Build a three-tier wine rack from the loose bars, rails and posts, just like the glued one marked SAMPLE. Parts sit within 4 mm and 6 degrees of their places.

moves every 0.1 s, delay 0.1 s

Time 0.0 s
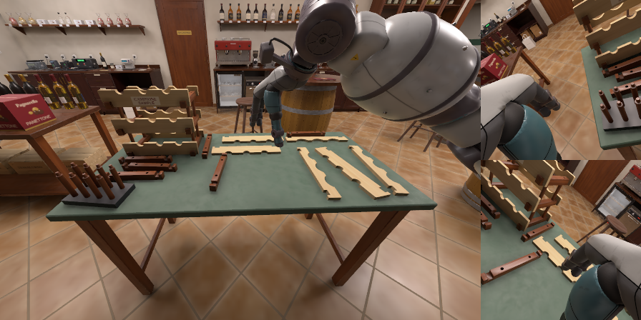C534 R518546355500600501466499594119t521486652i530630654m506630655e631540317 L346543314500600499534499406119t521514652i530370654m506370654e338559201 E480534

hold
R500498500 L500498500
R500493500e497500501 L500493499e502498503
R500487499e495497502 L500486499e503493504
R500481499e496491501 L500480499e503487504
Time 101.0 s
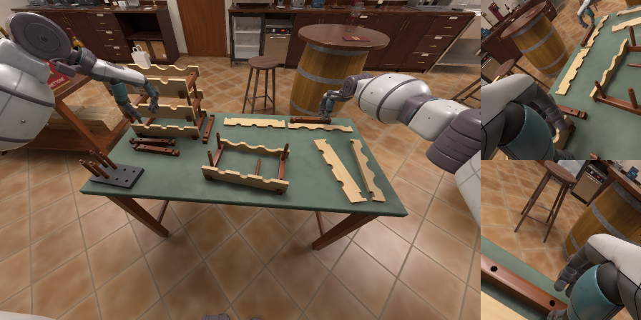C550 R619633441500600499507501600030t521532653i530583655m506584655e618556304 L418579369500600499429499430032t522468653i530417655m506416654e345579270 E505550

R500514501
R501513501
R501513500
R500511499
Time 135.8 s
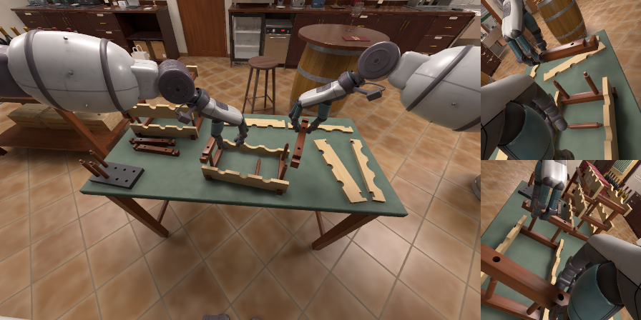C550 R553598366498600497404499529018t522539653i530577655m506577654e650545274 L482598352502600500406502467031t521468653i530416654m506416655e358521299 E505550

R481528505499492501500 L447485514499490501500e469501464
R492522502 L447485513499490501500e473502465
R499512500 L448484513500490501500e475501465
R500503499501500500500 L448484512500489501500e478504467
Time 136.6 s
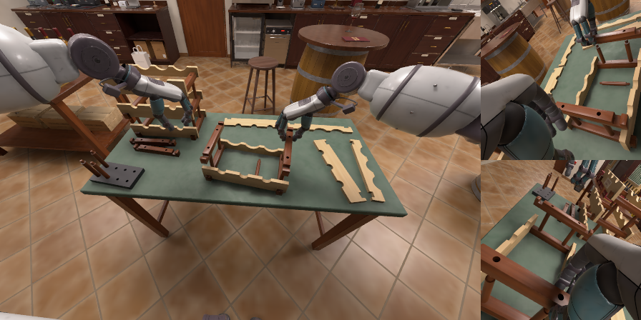C550 R549606367498600497403498524018t522539653i530577655m506577654e646549278 L437585364501600499420500440031t521468653i530416654m506416655e337524270 E505550

L451484512500490501500e489503476
L456487510500491501500e492502481
L466490508500493501500e495503488
L476493507500495501500e497502492
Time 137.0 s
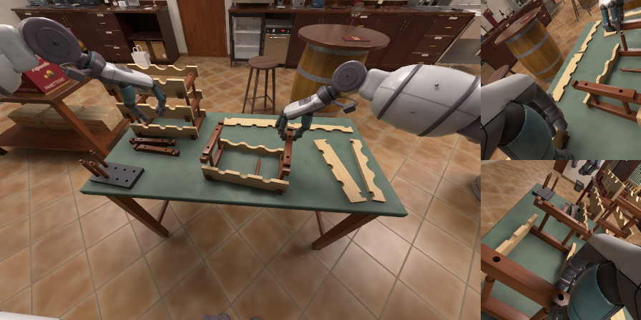C550 R549606367497600498403498524018t522539653i530577655m506577654e646549279 L421580368501600499427500431031t521468653i530416654m506416655e333526261 E505550

L488497504
hold
hold
hold
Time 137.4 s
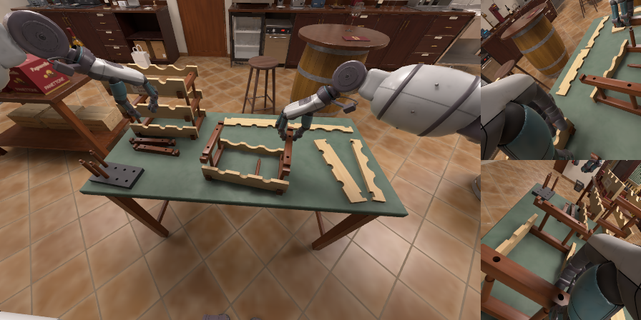C550 R549606367497600498403498524018t522539653i530577655m506577654e645549279 L418579369500600499429499430031t521468653i530416654m506416655e333526260 E505550

R501503500499498500500
R501507501499498501500t502527491i499481493
R500509501
R500509500 L500500500
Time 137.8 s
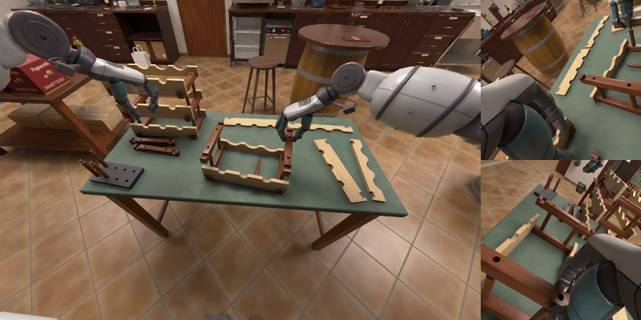C550 R549608367497600497403498523018t522538653i530577655m506577654e645551279 L418579369500600499429499430031t521468653i530416654m506416655e333526260 E505550

R500510499500499500500
R500510499
R500506500
hold
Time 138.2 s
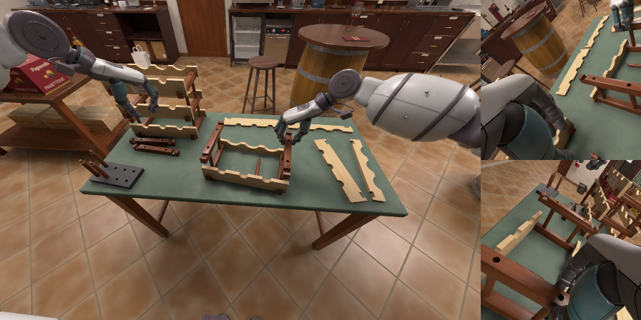C550 R549611367497600497402497522018t521538653i530577655m506577654e645552279 L418579369500600499429499430031t521468653i530416654m506416655e333526260 E505550

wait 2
Lt500505501i499493502m500505497
Lt500519502i497480503m501520483
Lt500530502i494464501m502526463
Lt500539498i493465497m502522451
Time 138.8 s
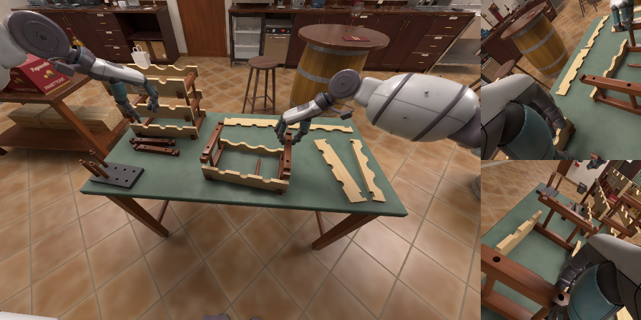C550 R549611367497600497402498522018t521538653i530577655m506577654e645552279 L418579369500600499429499430043t521479655i528402657m506430643e333526260 E505550

Lt501528496i495476495m502509459
Lt500516496m501503480
Lm500501493
Lm500500496
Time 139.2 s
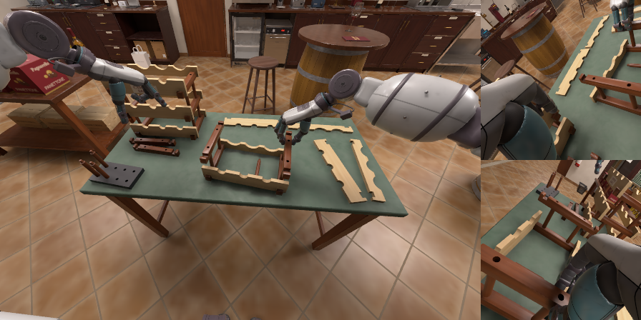C550 R549611367497600497402498522018t521538653i530577655m506577654e645552279 L418579369500600499429499430084t521513652i522371653m509446596e333526260 E505550

Lt500501500
Rt501518495i500487496m500494498 L503501500500501500500t500492502i499502501
Rt500504499i500497499m500499499 L512502499500503500500t500488502i499506502
Rt500499500i500501500m500501500 L523504499500506500500t500486501i499508501
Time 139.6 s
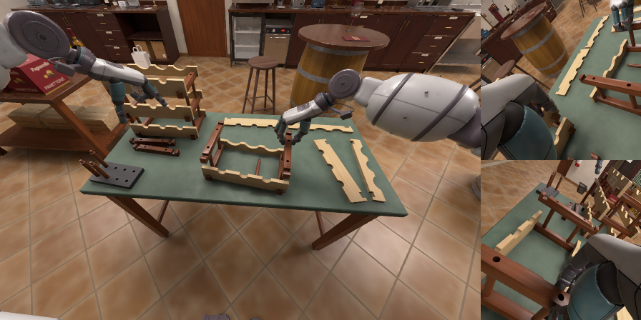C550 R549611367497600497402498522019t521538653i530577655m505577654e645552279 L420579368500600499427499431077t521507653i521373654m509446593e333525261 E505550

L536506498500510500500t500488500i500510501
Ri500501500m500501500 L546507497500513499500t500490500i500510500
R501500500t500499500i500501500m500501500 L552508496500515499500t500490500i500510500e516491531
R501497500t500497500i500504500m500504500 L555508496500515499500t500491497i500510500e519491535
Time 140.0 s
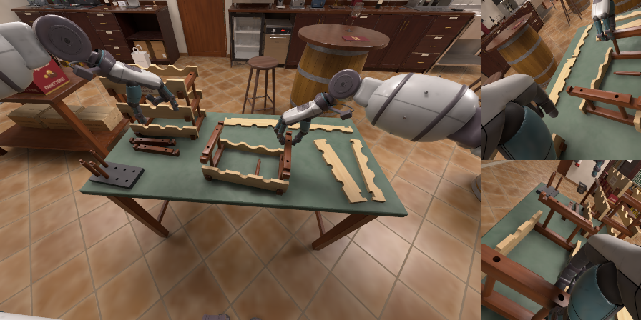C550 R549612367497600497402498522022t521536653i530579655m505579654e645552279 L435581367501600499418500443058t521494653i521385655m509446593e338523272 E505550

R500489500500501500500t500493500i500508500m500508500 L556509496500515499500t501490491i500510498e522494537
R501482500500503501500t500490500i500510500m500510500 L556510496500516499500t502489483i500510492e524496538
R505479498500507504500t500493500 L554512495500516499500t503491483i502510487e526496537
R509475499500511506500 L555510496500515498500t501494489i503509484e527499537
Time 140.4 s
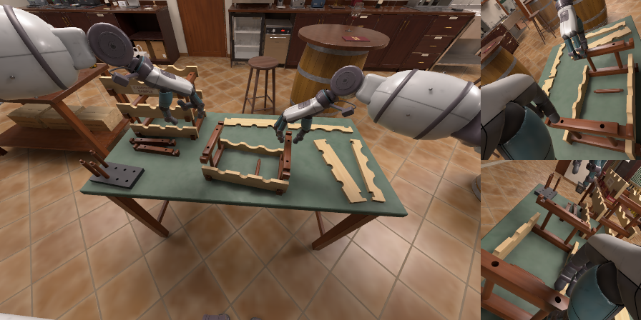C550 R550607367496600497403497525039t521528653i530588655m505588654e647550277 L459586365501600499407500464036t523479641i521400649m509446593e349520288 E505550

R512480496499514507500 L555514495500515498500t501494496i503509489e529502537
R512480497500515508500 L554517496500515499500t500494499i502509494
R513484496499516509500 L552522496500515499500t500497499i501509498
R513481497499516509500 L550523497501514499500t500496499i500503499e536512535
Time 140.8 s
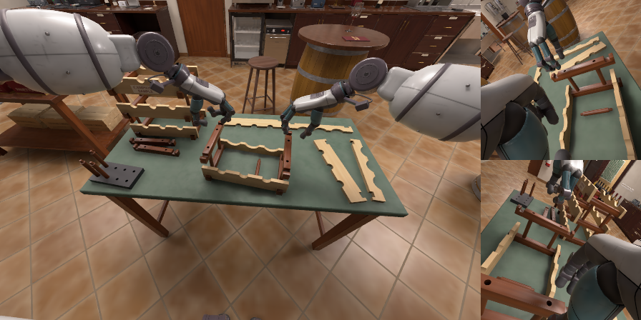C550 R554597366485599498411487544043t521526653i530590655m505590654e653548267 L482592363502600498401501486023t524472634i525412635m509446593e363523305 E505550

R512478497500516509500 L548528496501513499500t500497500e534513531
R511473497500516509500 L546531496500512499500t500501500i500504500m500500499e536517530
R512471496499516509500 L541538496500512499500t500501500i500502500m500500501e535523527
R512466496500516508500 L538540497501511499500t500498500m500500501e533524523
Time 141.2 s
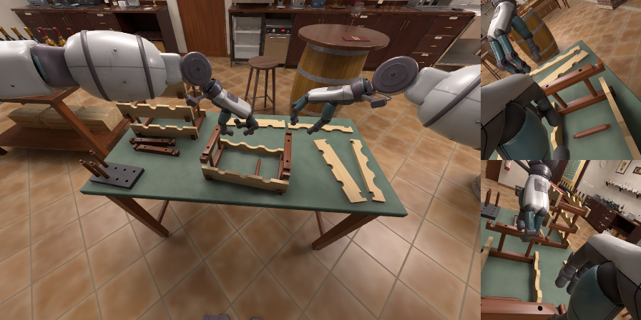C550 R559585365471595503429476567043t521526653i530590655m505590654e659545255 L504607361502600498400503508019t524471633i526417635m509446592e379530318 E505550

R511462496500516508500 L534544497501510499500t500497499i500501499m500500499e532527520
R511459496500516508500 L530546497500508499500t500501500i500500501m500500499e530529517
R512456496499516508500 L524545498500506499500t500501500i500500501e526528513
R511455496499515508500 L517541499501505499500t500500501i500499501m500500501e520525509
